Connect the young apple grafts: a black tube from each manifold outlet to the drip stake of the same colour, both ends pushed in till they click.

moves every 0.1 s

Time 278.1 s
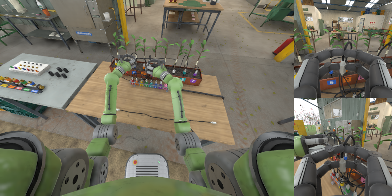C555 R506604396442500581581500558000t522496629i518507633m482510628r482488630e548625271 L474605414540500592592500460000t517508629i518495629m482488628r482512627e451625281 E500555

B508498483
B508498482
B508499482
B508499481
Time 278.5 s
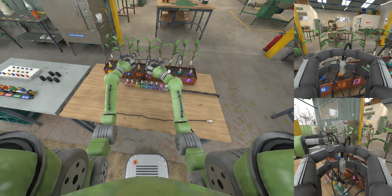C555 R505604396442500581581500558000t522496629i518507633m482510628r482488630e548625271 L474605414540500592592500460000t517508629i518495629m482488628r482512627e451625281 E500555

B508499482
B508498482
B508498482
B508498482
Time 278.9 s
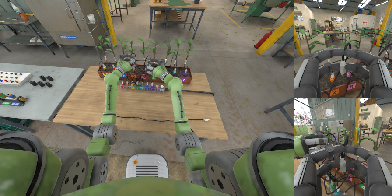C555 R506604396442500581581500558000t522496629i518507633m482510628r482488630e548625271 L474605414540500592592500460000t517508629i518495629m482488628r482512627e451625281 E500555

B508499483
B508499485
B507499485
B506498486
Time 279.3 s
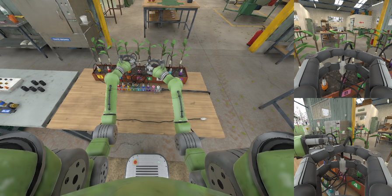C555 R506605396442500581581500558000t522496629i518507633m482510628r482488630e548625271 L474605413540500592592500460000t517508629i518495629m482488628r482512627e451625281 E500555

B505499487
B505499489
B505499489
B504499491
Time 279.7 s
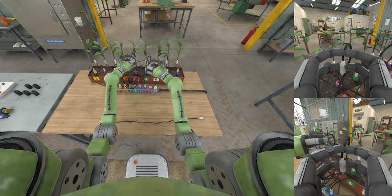C555 R506604396442500581581500558000t522496629i518507633m482510628r482488630e548625271 L474605414540500592592500460000t517508629i518495629m482488628r482512627e451625281 E500555

B503500493
B503500495
B502500496
B501499497
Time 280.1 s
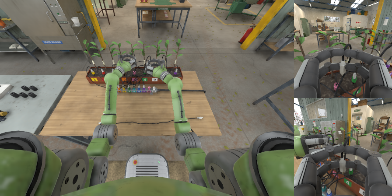C555 R506605396442500581581500558000t523496629i518507633m482510628r482488630e549625271 L474605413540500592592500460000t517508629i518495629m482488628r482512627e451625281 E500555

hold
hold
hold
hold
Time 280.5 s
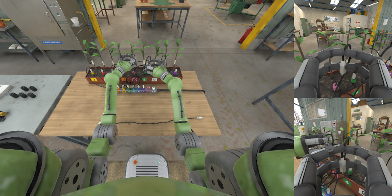C555 R505604396442500581581500558000t523496629i518507633m482510628r482488630e549625271 L474605414540500592592500460000t517508629i518495629m482488628r482512627e451625282 E500555

hold
hold
hold
hold
Ri500461456
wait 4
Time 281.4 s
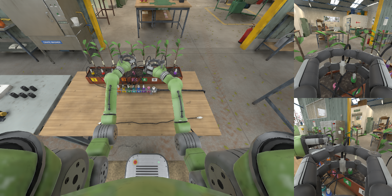C555 R506604396442500581581500558000t523496629i518507633m482510628r482488630e549625271 L474605414540500592592500460000t517508629i518495629m482488628r482512627e451625281 E500555

hold
hold
hold
hold
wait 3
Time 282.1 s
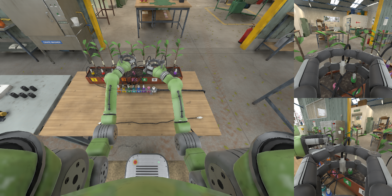C555 R506604396442500581581500558000t523497629i518507633m482510628r482488630e549625271 L474605414540500592592500460000t517508629i518495629m482488628r482512627e451625281 E500555

hold
hold
hold
hold
hold
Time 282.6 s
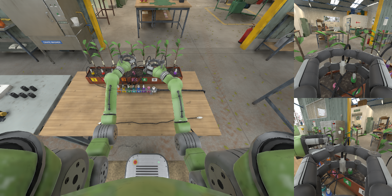C555 R506605396442500581581500558000t523497629i518507633m482510628r482488630e549625271 L474605414540500592592500460000t517508629i518495629m482488628r482512627e451625282 E500555

hold
Rt495523476
hold
hold
Rt495525475i500460455m500463468r500539465
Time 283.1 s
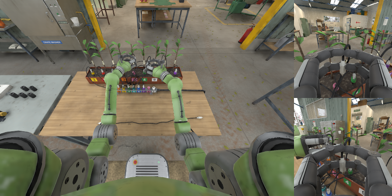C555 R506604396442500581581500558000t523497630i518507633m482510628r482488630e549625271 L474605414540500592592500460000t517508629i518495629m482488628r482512627e451625282 E500555

hold
Ri500460454
Rm500463467r500539464
hold
hold
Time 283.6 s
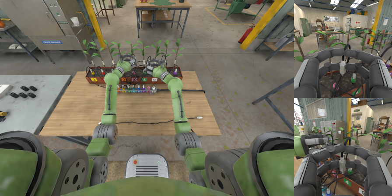C555 R506604396442500581581500558000t523497630i518507634m482510629r482487630e549625271 L474605414540500592592500460000t517508629i518495629m482488628r482512627e451625281 E500555

hold
R498512498 L500501509501500501500
R495527498500499500500 L500505521501501502500
R493542497500498500500 L498511530
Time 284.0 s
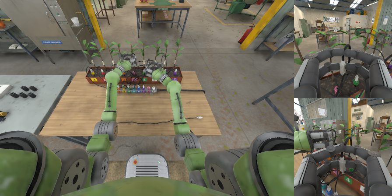C555 R504612396441500581581500559000t523497630i518507634m482510629r482487630e549627270 L474606420541500591591502459000t517508629i518495629m482488628r482512627e451624286 E500555

R493548497501497500500 L496518532
R495553497 L496529523
R499552497 L497538511499499498500
R502550498 L498540503
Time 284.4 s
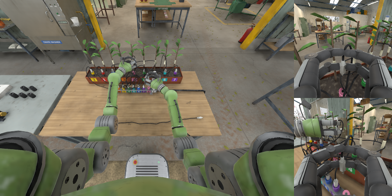C555 R502634394439500579579500561000t523497630i518507634m482510629r482487630e549634268 L473620428540500591591500460000t517508629i518495629m482488628r482512627e450624293 E500555

R504544500500501500500 L499534500
R504536502500502500500 L499527499500499500500
R504527502499503500500 L499522499
R503514501 L499512499
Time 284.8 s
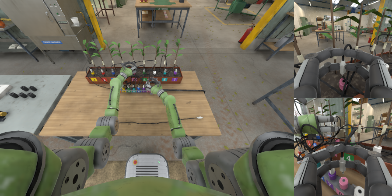C555 R504648396441500581581500559000t523497630i518507634m482510629r482487630e549638268 L472631428540500592592500460000t517508629i518495629m482488628r482512627e450627293 E500555

R501505500
hold
R500498499
hold
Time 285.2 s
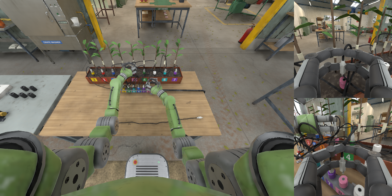C555 R504648396442500581581500558000t523497630i518507634m482510629r482487630e549638269 L472631428540500592592500460000t517508628i518495629m482488628r482512627e450627293 E500555

hold
hold
hold
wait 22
L501502500
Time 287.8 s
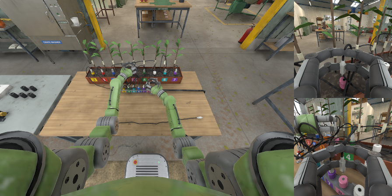C555 R504648396442500581581500558000t523497630i518507634m482510629r482487630e549638269 L472631428540500592592500460000t517508628i518495629m482488628r482512627e450627293 E500555

L502505502499500500500
L502508502498500501500
L502508501498500501500
L502508500
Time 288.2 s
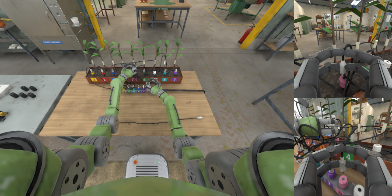C555 R504648396442500581581500558000t523497630i518507634m482510629r482488631e549638269 L473634429540503592592500460000t517508628i518495629m482488628r482512627e451627295 E500555

Rm500463466 L501507500
L500506499
L501503498
L505501499
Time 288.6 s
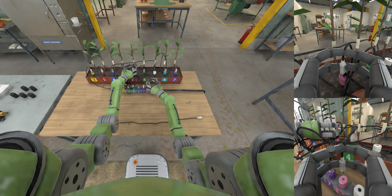C555 R504648396442500581581500558000t523497630i518507634m482510629r482487631e549638269 L473637430540503592592499460000t517508628i518495629m482488628r482512627e451627295 E500555

L509499499
L510498499
L510499499
L509499500
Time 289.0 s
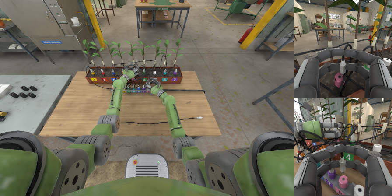C555 R504648396442500581581500558000t523497630i518507634m482510629r482487631e549638269 L476637430540503592592500460000t517508628i518495629m482488628r482512627e452627295 E500555

L506498499
L498498499
L491497498
L489497498
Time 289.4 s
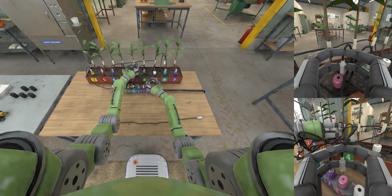C555 R504648396442500581581500558000t523497630i518507634m482510629r482487631e548638269 L476637430540503592592500460000t517508628i518495629m482488628r482512627e452627295 E500555

L492498498
hold
hold
L500499499
hold
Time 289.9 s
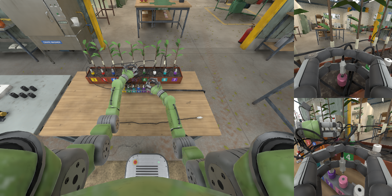C555 R504648396442500581581500558000t523497630i518507634m482510629r482487631e549638269 L474637430540503592592500460000t517508628i518495629m482488628r482512627e451627295 E500555

hold
R500507500500500501500 L499499498
R499515501500500503500
R500516501
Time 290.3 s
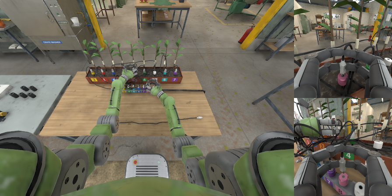C555 R504652396442499581581503558000t523497630i518507634m482510629r482487631e548638270 L474637430540503592592500460000t517508628i518495629m482488628r482512627e451627295 E500555

R500511500 L500500499
R500508499 L500502498
R500507499 L500505498
R501509498 L500508498
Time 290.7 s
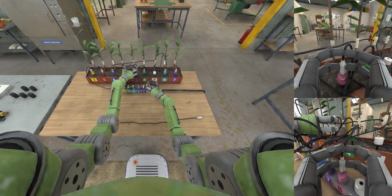C555 R504655397442498581581502558000t523497630i518507634m482510629r482487631e548639271 L474638430540503592592500460000t517508628i518495629m482489628r482512627e451627296 E500555

R501511497 L500511499
R501514498 L499513499
R501516498 L499515499
R501514498r500540463 L499513499
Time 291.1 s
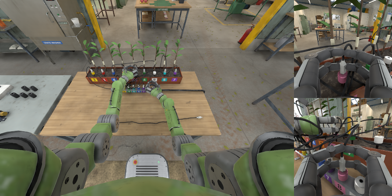C555 R504656398442497581581502558000t523497630i518507634m482509629r482487631e548639273 L473639431540502592592500460000t517508628i518495629m482489628r482512628e451627298 E500555

R501514498
hold
hold
R500504500 L500503500
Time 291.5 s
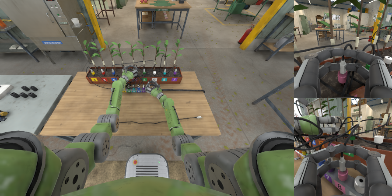C555 R504656398442498581581502558000t523497630i518507634m482509629r482487631e548639274 L473639431540502592592500460000t517508628i518495629m482489628r482512628e451627298 E500555

R499495501 L500494500
R499485501 L500484500
R499477500 L500476499
R499478499 L500477498
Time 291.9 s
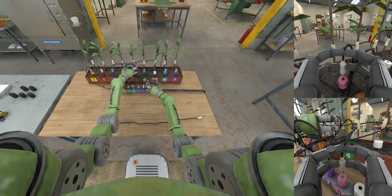C555 R504650396442499581581503558000t523497630i518507634m482510629r482487631e548639269 L474633429540503592592499460000t517508628i518495629m482489628r482512628e451626294 E500555

hold
R500498498
hold
hold
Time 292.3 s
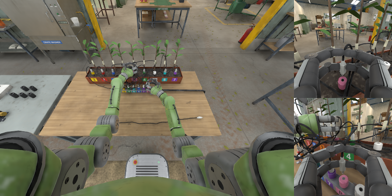C555 R504650397442499581581503558000t523497630i518507634m482510629r482487631e548638270 L474633430540503592592500460000t517508628i518495629m482489628r482512628e451626295 E500555

hold
R501499499
hold
R501499499
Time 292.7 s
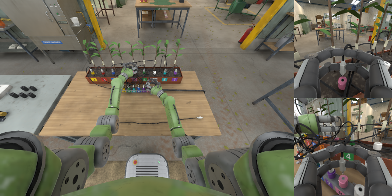C555 R504650397442499581581503558000t523497630i518507634m482510629r482487631e548638270 L474633430540503592592500460000t517508628i518495629m482489628r482512628e451626295 E500555

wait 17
Li500532468
hold
hold
hold
hold
hold
hold
hold
hold
hold
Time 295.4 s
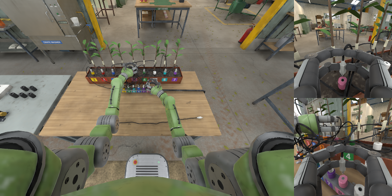C555 R504650397442499581581503558000t523497630i518507634m482510629r482487631e548638270 L474633430540503592592500460000t517508628i518495628m482489628r482512628e451626295 E500555

R501503498 L500503498501500499500
R501507498 L500507498503500498500
R500510498 L499509498
R500509499 L499508498
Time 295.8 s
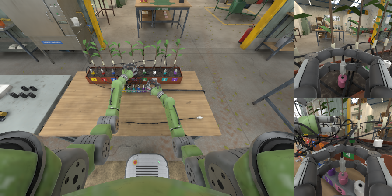C555 R504653396442499581581503558000t523497630i518507634m482510629r482487631e548639270 L473636429540500592592499460000t517508628i518495628m482489628r482512628e451627295 E500555

R500508499 L500507498t502478482
R500506499 L500506499
R501507497 L500507498
R502510497 L500509498t500478482
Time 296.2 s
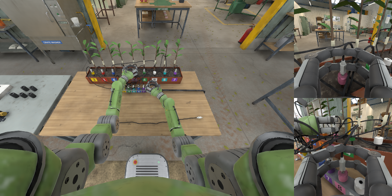C555 R505655397442498581581502558000t523497630i518507634m482509629r482487631e548639271 L473638430540499592592499460000t519508628i518495628m482489627r482512628e451628296 E500555

R502513497 L500512498
R501515498r500540462 L500514498
R501513499499500499500
R501513498 L500511499i500533467
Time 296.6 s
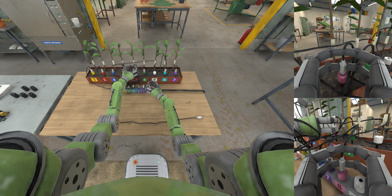C555 R505656397442497581581502559000t523497630i518507634m482509629r482487631e548640273 L473639430540499592592499460000t519508629i518495629m482489627r482512628e451628297 E500555

hold
hold
R502518497 L499516498t499478481
R503522496 L499521498
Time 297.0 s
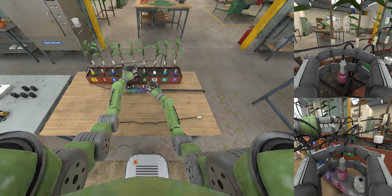C555 R505656398442497581581502559000t523498630i518507634m482509629r482487631e548640273 L473639431540498592592499460000t518508629i518495629m482489627r482512628e451627298 E500555

R503523496 L499521498i500533466
R502522497
Rm500463464r500540460 Li500532467
Lt502478482i500532468
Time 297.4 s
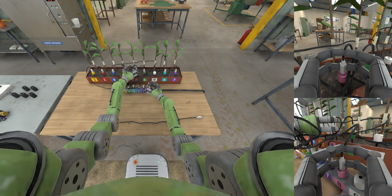C555 R505658398442497581581501558000t523497630i518507634m482509630r482487632e548640274 L473640431540498592592499460000t517508628i518495628m482489627r482512628e451627299 E500555

L500521498
L500522499
L500523499
hold
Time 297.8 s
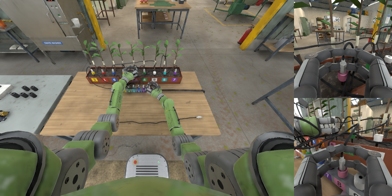C555 R505658398442497581581501558000t523497630i518507634m482509630r482487632e548640274 L473641432540499592592499460000t519508628i518496628m482489627r482512628e451627300 E500555

Lr500467472
Lm500532473
hold
hold
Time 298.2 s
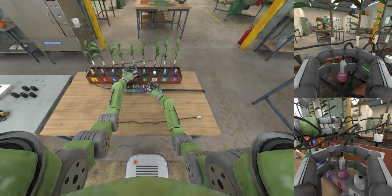C555 R505657398442497581581501558000t523497630i518507634m482509630r482487632e548640274 L473641432540499592592500460000t519508628i518496628m482490627r482512628e451627300 E500555

R501512498 L500513498
R501506499 L500506499
R500501500 L500500499
R500496500 L500496499
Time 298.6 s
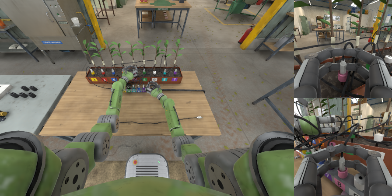C555 R505657396442499581581502558000t523497630i518507634m482509630r482487632e549640271 L473640430540501592592499460000t519508628i518496628m482490627r482512628e451627297 E500555

R500496500m500464465 L500495499
R500496500
hold
hold
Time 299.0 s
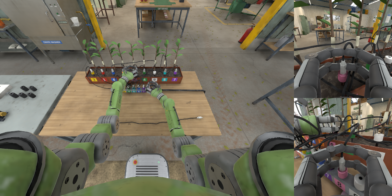C555 R505657395442499581581502558000t523497630i518507634m482509630r482487632e549640269 L473640429540501592592499460000t519508628i518496628m482490627r482512627e451628295 E500555

R501498499r500540461 L500497498t499480484i500529472m500529476r500469476
R501500498i500460455m500464466 L501499498t500491493i500514488m500516490r500482490
R501501498r500540462 L501500499t500506500i500493499m500498500r500500501
Lt500511502i500485502m500491503r500508503
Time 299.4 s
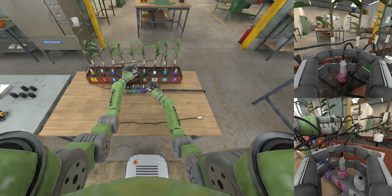C555 R505657396442499581581502558000t523497630i518507634m482509630r482487632e549640270 L474640429540500592592499460002t519511628i518493628m482488628r482513628e451628295 E500555

Rt495524476 L500500499t500512502i500483502m500490503r500509503
Lt500509502m500490503r500509502
Ri500460456m500465467 Lt500503500i500495501m500496501
Ri500460454m500464465r500540461 L501501498t500499500m500499500r500504501
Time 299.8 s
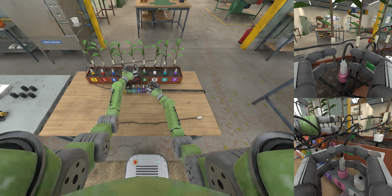C555 R505657396442499581581502558000t523498629i518507634m482509630r482487632e549640270 L473640429540500592592499460027t518521630i518479631m482478631r482522631e451628295 E500555

Rt495523476 Li500501500m500502500
Lt500499500i500501500r500501501
hold
Rt495524475 Lr500499500
Rt495523477i500463459m500467469r500538465
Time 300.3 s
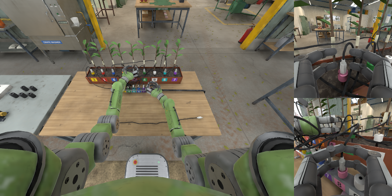C555 R505657396442499581581502558000t523497630i518507634m482509630r482487632e549640270 L473641429540500592592499460024t518520630i518480631m482480631r482523631e451628295 E500555

Rt495511488i500479480m500482486r500523483 Lr500498500
Rt496491497i500505494m500504498r500500496
Rt497480499i500515495m500513500r500491498 Lr500498500
Rt497477500i500517496m500515501r500489498
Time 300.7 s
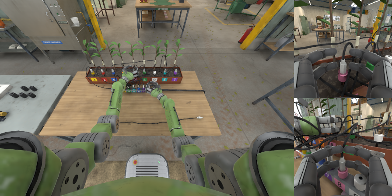C555 R505657396442499581581502558005t519490629i518511630m482513629r482484631e549640270 L474641429540500592592499460024t518520630i518480631m482480631r482521631e451628296 E500555

Rt499482501r500490499
Rt499495499i500505500m500505501r500496500
Rt499502499m500500501 Lr500500499
Rm500499500r500502501
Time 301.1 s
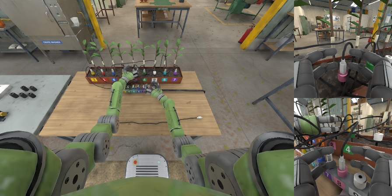C555 R505658395442499581581502558032t518475630i518523630m482524631r482476630e549640270 L473641429540500592592499460024t518520630i518480631m482480631r482520631e451628295 E500555

Rm500499500
R500498499
hold
R500499498
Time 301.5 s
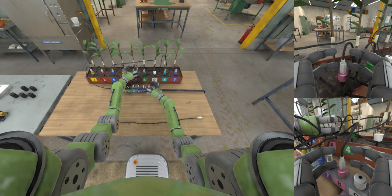C555 R505657395442499581581502558030t518477631i518523630m482523631r482478631e549640270 L473641429540500592592499460024t518520630i518480631m482480631r482520630e451628295 E500555

Lr500500501
R502499497t500502500i500498501m500497500r500502500 L499498497
R510494487501496500500t500502499i500496499m500495498r500505498 L495496487
R517488475501492501500t500511494i500482491m500482490r500519490 L491491476
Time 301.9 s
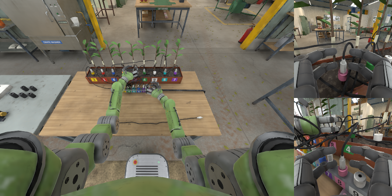C555 R506657393440499580580502560027t518479630i518522630m482521631r482479631e549640267 L473640427540500592592499460024t518520630i518480631m482480631r482520631e451629293 E500555

R510475467501487501500t500501499i500497499m500497499r500503499 L489482467
R497463463501483500500t500509496i500486494m500487494r500513494 L489471465501501500500
R484456465499481498500t500496503i500508505m500508505r500490505 L492461471501502499500
R476454468497480496500 L495454479501502500500
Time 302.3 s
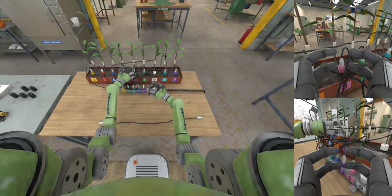C555 R507646381427498568568502573009t518486627i518511626m482510626r482490626e551640261 L468632416540500592591499460024t518520630i518480631m482480631r482520631e449634281 E500555

R475455470494480492500m500510505 L495450484502502504500
R480458471491482487500 L495452485502502508500
R491465478488488482500 L496461487502502514500
R502471487486495479500 L497472490502503519500
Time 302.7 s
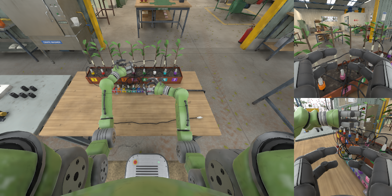C555 R498628368413520546547503588023t518480630i518520631m482520631r482480630e551634264 L467612409543503590590510457024t518520630i518480631m482480631r482520631e448631278 E500555

R513474499486503479500 L498483494502504521500
R522476508487509480500 L498492496502504521500
R531478514489514481500 L495498496501503522500
R539480516491517482500 L490500494501503522500
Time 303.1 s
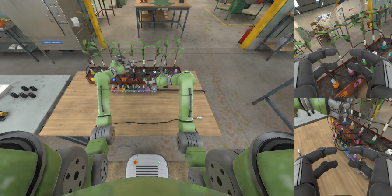C555 R507619370429551548557504582024t518480630i518520631m482520631r482480630e551625273 L465608407545514588580538453024t518520630i518480631m482480631r482520631e447628281 E500555

R549488514494515482500 L485501492500502522500
R556498509496511481500 L480502490500501522500
R558510502498505480500 L475504487499501522500
R556520495499499480500 L471506486498500522500
